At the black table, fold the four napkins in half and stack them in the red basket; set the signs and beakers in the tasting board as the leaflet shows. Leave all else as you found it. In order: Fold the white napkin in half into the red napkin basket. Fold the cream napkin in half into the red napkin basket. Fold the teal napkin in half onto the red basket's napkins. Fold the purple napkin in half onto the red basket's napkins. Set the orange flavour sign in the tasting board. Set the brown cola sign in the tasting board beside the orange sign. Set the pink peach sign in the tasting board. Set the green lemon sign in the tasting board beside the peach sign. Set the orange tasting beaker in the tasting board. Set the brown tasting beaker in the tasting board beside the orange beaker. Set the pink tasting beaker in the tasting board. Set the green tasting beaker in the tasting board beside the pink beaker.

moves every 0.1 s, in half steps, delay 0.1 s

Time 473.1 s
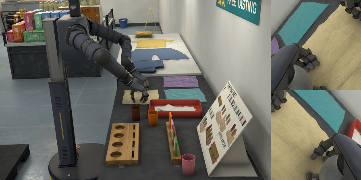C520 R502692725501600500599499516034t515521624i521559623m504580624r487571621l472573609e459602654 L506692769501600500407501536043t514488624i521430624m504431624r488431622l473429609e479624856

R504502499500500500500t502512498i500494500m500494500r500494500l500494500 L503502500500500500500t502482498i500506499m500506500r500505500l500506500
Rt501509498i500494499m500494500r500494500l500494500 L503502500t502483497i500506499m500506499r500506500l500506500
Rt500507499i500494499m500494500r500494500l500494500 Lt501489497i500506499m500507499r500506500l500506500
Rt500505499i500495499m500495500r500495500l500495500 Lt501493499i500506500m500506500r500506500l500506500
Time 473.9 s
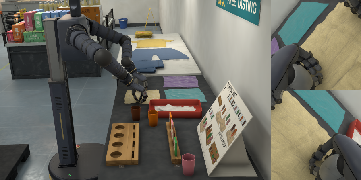C520 R502693725501600500599499516004t516538621i520548624m505566624r487557622l472559609e458603654 L506693769501600500407501536002t516462621i521444623m504446624r488444622l472441609e479624856

Rt501507498l501496500 Lt499505504m499501502r500506500l500506500
Ri500492498m500497500r500497500l501497500 Lt499503503i500499502m499502502r500506500l500506500
Rt502508498i500492497m500498500r500498500l500497500 Lt499498501i500502501m500504501l500505500
Ri499491497m500498500r500498500 Lt499496500i500504500m500505500
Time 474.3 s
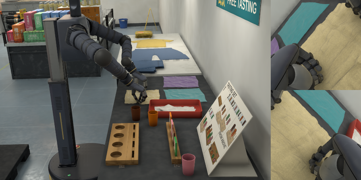C520 R502692725501600500599499515001t515538622i521547624m505561624r487552622l473554609e458603654 L506692768501600500407501536003t515464624i521444625m504449625r488451622l472449610e479624856

Rt502509497i498491496m500497500r500497500l500497500 Lt500495500i500505500
Rt502510497m500497500r500497500l500497500 Lt500495500i500505500r500501500
Lt500496500i500505499
Rr500498500 Lt500494500i500505499
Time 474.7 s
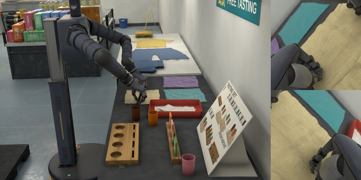C520 R502693725501600500599499515000t513538622i519545624m505558624r487549622l472551609e458603654 L506692768501600500407501536000t515460625i521448626m504452626r488453622l472451610e479623856

L498504501i500503499m500499500r500498500l500499500
Rt503506498i501498499m499504501r500505501l499504501 Lt500508499i500492500m500490500r500487500l500488500
R500496500500498500500t502487503i501518504m499518503r498523503l496520503 L501504502500498500500t501519498i500485500m500482500r499479500l499479500
R502494499t502467503i502538504m500531502r499540501l499539499 L501502502t501527497i500477499m500478500r500477501l500476500
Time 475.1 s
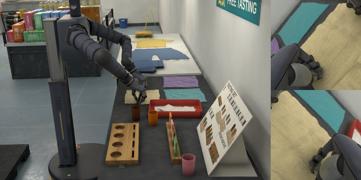C520 R502692725501600500599499516001t513537622i520546624m504560624r487551622l471553610e458603654 L506692768501600500407501536000t515460625i521446626m504447625r487446622l472445610e479623856

R502492499t501466502i501547501r501536499l502536497 L500496503t501538496i499470499m501471500r500479500l500478501
R502492499t500474499i501532498m500516499l502521496 L501494502t500531499i498462498m501466499r501478500l501475498
R502492499i500519496m500510499r501511498l503509497 L501492502500498500500t499518501i499472498m501479500r501483500l500480497
R502492499l501505498 L501492502t499505502i500490500m500489500r500486499l501489497
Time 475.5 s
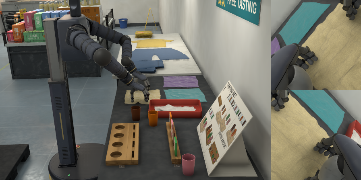C520 R502691724501600500599499516073t515502625i521590627m504590626r487591623l471592608e458602653 L506691769501600500406501535077t516500622i520407625m504410625r488416623l472412609e479623857

R502492499i500503499 L501492502i501502501m500498500r500491499l500495498
R502494499500502500500m500501500 L501492502500498500500i501505502
R502494499 L501494502t500499500
R502496499 L501496502500496500500
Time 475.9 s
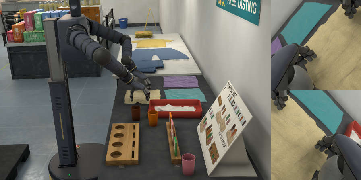C520 R503689724501600500599499516082t515499624i521595625m504595625r487595622l472596607e457601653 L507690769501600500406501534083t515502624i521404625m504405625r488405622l472404607e479623857

R503498498500502500500 L501496504500496500500i500501500
R505498496500504500500 L501498504500494500500
R505498496 L502498503500494500500
R503498498500504500500 L501500502500494500500
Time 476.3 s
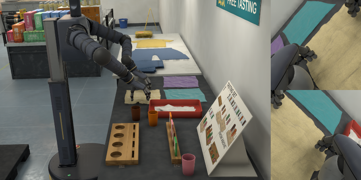C520 R503689724501600500599499514082t515499624i521595625m504595625r487595622l472596607e457601652 L507689770501600500405501530081t515501624i521405626m504405625r488405622l472404606e479623857

R503500498 L502500503500494500500
R502500499500504500500 L502500503500494500500
R503500498 L501500502500496500500
R503498498500504500500 L501500502500496500500
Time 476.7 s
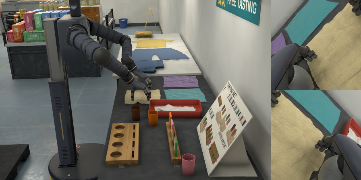C520 R504689723501600500599499511082t515499624i521595625m504595625r487595622l472596607e457601652 L507689770501600500403501526081t515501624i521405626m504405625r488405622l472404606e479623857

L501498502500494500500
R502500499500504500500 L501498502500494500500
R502500499 L501500502500494500500
R503500498498504501500 L501500502500494500500
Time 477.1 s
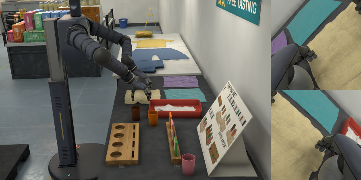C520 R505688722501600500600499509082t515499624i521595625m504595625r487595622l472596607e458601653 L508689771501600500403501522081t515501624i521405626m504405625r488405622l472404606e479624856

L501500502500494500500
R502500499500504500500 L501500502500496500500
R502500499 L500500503500496500500
R502500499500504500500 L500500503500494500500
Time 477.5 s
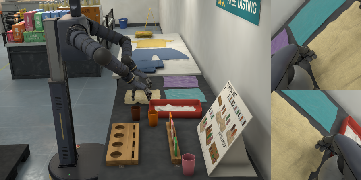C520 R505688722501600500600499506082t515499624i521595625m504595625r487595622l472596607e458601653 L508689771501600500402501519081t515501624i521405626m504405625r488405622l472404606e479625856

R502500499 L501500502500494500500
R503500500500504500500 L501500502501494502500e504496495
R504500499500504500500 L501500502501494502500e505494496
R503500498500504500500 L501500502500494500500
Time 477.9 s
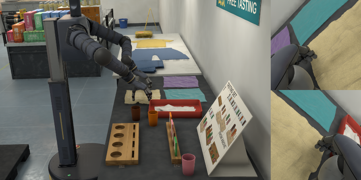C520 R506688722501600500600499503082t515499624i521595625m504595625r487595622l472596607e458601653 L508689771500600500401500514081t515501624i521405626m504405625r488405622l472404606e479625855

L501500502500494500500
R502498499500502500500 L501498502500496500500
R502498499500502500500 L500500503500496500500
R502500499500502500500
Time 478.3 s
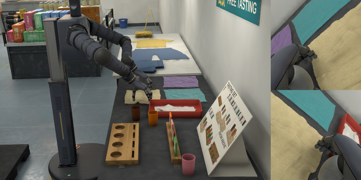C520 R506688721501600500600499501082t515499624i521595625m504595625r487595622l472596607e458601653 L508689772500600500401500510081t515501624i521405626m504405625r488405622l472404606e479625854

L500500500
hold
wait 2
R501502504503500500500 L500502500
R502508506 L500506500497500500500
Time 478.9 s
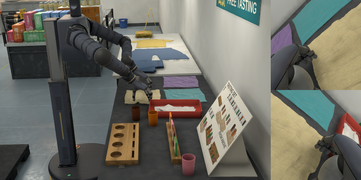C520 R506688721500600500600500501082t515499624i521595625m504595625r487595622l472596607e459601653 L508689772500600500400500510081t515501624i521405626m504405625r488405622l472404606e479625854

R503512508504500499500 L503510500494500499500
R503512508504500499500 L503512500
R502514506 L503512500497500500500
R500516503503500500500 L500512500
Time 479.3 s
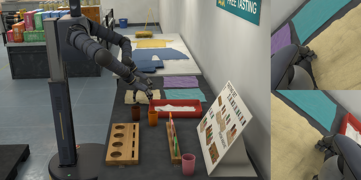C520 R507691723501600503600499501082t515499624i521595625m504595625r487595622l472596607e459603654 L509691772500600497400500510081t515501624i521405626m504405625r488405622l472404606e478626855

R500518500 L500510503
R500518500 L500508500
R497520500 L500508500
R496516498 Lm499501500
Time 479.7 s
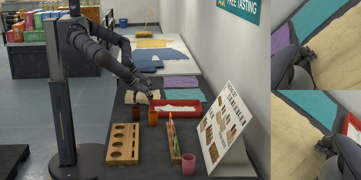C520 R507692723502600504600498501082t514498624i521595625m504594625r487595622l472596607e459604655 L509692772501600497400501510081t515501624i521405626m505404625r488405622l472404606e477627855

R496512498
Rt501501501m501502501 Lm499502501
R499510498
Rt501502501
R497510500t501501500
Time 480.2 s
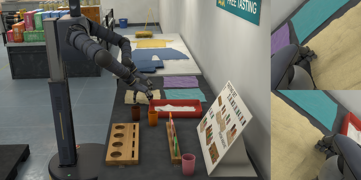C520 R507692723501600504600499501081t515498625i521595625m504594625r487595622l472596607e459604655 L509692771501600497400501510082t514501624i521405626m504405625r488405622l472404606e477627855

Lt501500501
Rm500502501
Rm500502501
Rt501502500i500498500m500501501l500499500 Lt501501500m500502501r500501500l500501500
Rt501509500i500490500m500491500r500491500l501492503 Lt501493500i500508500m500510500r500509500l501508503
Rt500512500i500487500m500488500r500489500l501491502 Lt501491500i500511500m500512500r500512500l501509503
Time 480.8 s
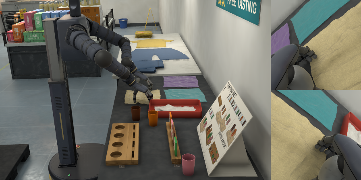C520 R507692723501600504600498501081t515499624i521594625m504594625r487595622l472595607e459604655 L509692771501600497400501510081t514501625i521405626m504405625r488405622l472404607e477627855

Rt500513500i500487500r500489500l500486502 Lt500490500i500510500m500507500r500512500l500512502
R499508498t500502500m501500500r500493500 Lt500489500i500510500m500497500r500512500l500512500
Rt501515500i500495500m500496500l500499500 Lt500489500i500510500r500505500l500509499
R499510498t502526498i500490499m500492499r500497500l500501500 Lt500497500i500500499m500503500r500499500l500498500
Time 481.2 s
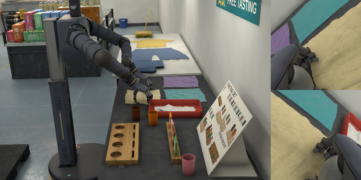C520 R507692723501600504600499501066t515504624i521579625m504591625r487583622l472581610e459604655 L509692772501600497400501510068t515496625i521418626m504408625r488420622l473419610e477627855

Rt502535495i500487498m500489499 L503506500t501486500i500504499m500508500r500498500l500496500
Rt502533494i500487497m500487499r500497500l500497500 Lt502475497i500509498m500512499l500498500
Rt502528493i500488497m500487499r500492500l500493500 Lt502468495i499514498m500513499r500501500
Rt501511497i500491498m500487499r500489500l500490500 L504508502t502469494i499514498m500513499r500505500l500505500
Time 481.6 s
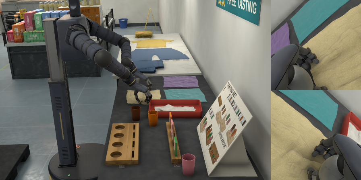C520 R507693723501600504600499501026t516533621i521566623m504582624r487579622l472581610e459604655 L508692771500600497400501510055t515489625i521425625m504413625r488420622l473418609e477627855

R494508499500500503500t500500501i500496500m500490500r500490500l500490500 Lt502480495i500514498m500513499r500510500l500510500
Rt499492504i500500502r500492500l500492500 Lt499516504i501491502m500507501r500504500l500503500
R500500500500500500500t499490504i500502502m500494501 L500500500500500500500t498521505i501485503m500505501
R500500500t499494502i500501501m500493500r500496500l500496500 Lt498519504m500503502
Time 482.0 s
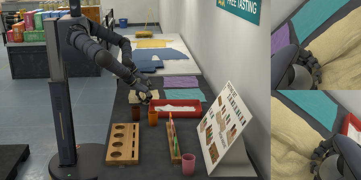C520 R508693723502600504600498501013t516540620i521559623m504576624r487567622l472569610e459604655 L510692772501600497400501510016t517462621i521438623m504425624r488428622l473426609e477627855

Rt500499501i500499500m500494500r500497500l500497500 Lt499509501i500496500
Ri500498500r500497500l500497500 L497502500t500506501i500501500
Rt500502500i500498500m500496500 Lt500505500
Rt500501500r500498500l500498500 Lt500503500m500501500
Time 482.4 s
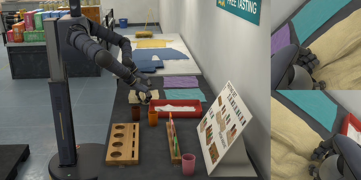C520 R508692723502600504600498501016t516534622i521559624m504571625r487563622l472565610e459604655 L510692771501600497400502510039t515480624i521425625m504427626r488426622l473423609e477627855

Rt500498501i500499501r500498500l500498500 Lt500501500
Ri500500501 Lt500498500m500501499
Rt499496501i500501501r500498500l501498500
R497506500m500497500 L497504500t500498500
R500508500t499496501r500498500 Lt500498500
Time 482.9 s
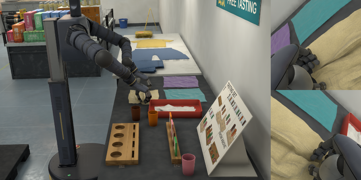C520 R508692723502600504600498501015t516534623i521558625m504569625r487560622l472562610e459604655 L510692771501600497400501510041t515482624i521426626m504427625r488426622l473423609e477627855

R500508500 L500506500m500499500
Rt500496501m500499500l500499500
R497510500
Lt501499500
Lm500499500
hold
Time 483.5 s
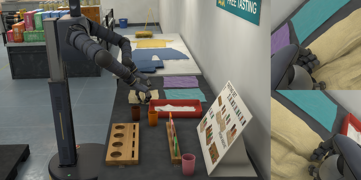C520 R508692723502600504600498501015t515533623i521559625m504568625r487558622l473560610e459604655 L509692771501600497400501510040t514481624i521426626m504426625r488426622l473423609e477627855

Rt500499501i500499500m500498500 Lt501495500i500506500m500504500r500505500l500505500
R499508498t500505499i500496499m500497500
Rt501511497i500493498m500495499 Li500507499m500505500r500505500l500505500
R500506500t501512496i499493497m500494498 Lt501499500i500507500m500505500r500505500l500505500
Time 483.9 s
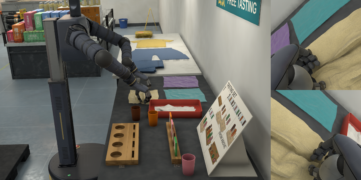C520 R508692723502600504600498501014t515534623i521558625m504568625r487558622l473560610e459604655 L509692771501600497400501510036t514480625i521430626m504429625r488429622l473427609e477627855

Ri499494498m500494499r500499500l500499500 L503504500m500505500r500505500l500505500
R499506498 Li500505500m500505500r500505500l500505500
R500506500t501507498m500498500 Li500506500m500505500r500506500l500505500
Ri500493498m500498500r500499500l500499500 L500506500i500506500m500505500r500506500l500505500
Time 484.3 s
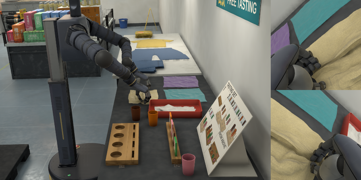C520 R508693723502600504600498501005t515540621i520555624m504563624r487557622l473559610e459605655 L510692771501600497400501510031t515481625i521437626m504433625r488435622l472433609e477627855

R499508498t501508498r500498500 Li500506500m500506500r500506500l500505500
Ri500492498m500498500l500498500 Li500507500m500506500r500506500l500505500
Rt501509498m500498500 Lt500499500i500507500m500501500r500506500l500505500
R500508500t501509497i500491497m500498500r500498500l500498500 Li500507499m500500499r500506500l500505500
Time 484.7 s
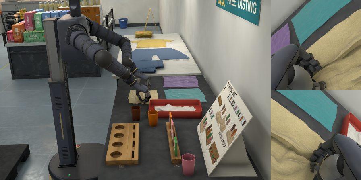C520 R508693723502600504600498501003t516540622i521555625m504561624r487555622l473558610e459605655 L510692771501600497400502510025t515480625i521445626m504437626r488443622l472439609e477627855

Rt501510497m500498500l500498500 L496508501t500495500i499504499m500503499r500505500l500507500
R500506500i499490497r500498500 Lt500488498i499505498m500506499
Lt501482496i499507497m501508498
Rt501510496m500498499r500499500l500499500 Lt502480495i499508497m501508498r500502499l500503500
